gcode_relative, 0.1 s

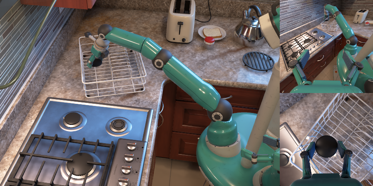R 334 -801 1062, 10 -39 -91, -97 -25 0, 66. L 296 107 1291, 5 -94 -35, -99 0 -15, 96. Camera 927 401 2058, -43 -60 -68, -81 59 0

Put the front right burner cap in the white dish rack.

T1 G91 G1 X0.5 Y0.1 Z-20.5 A0.0 B0.0 C0.0 S56.9
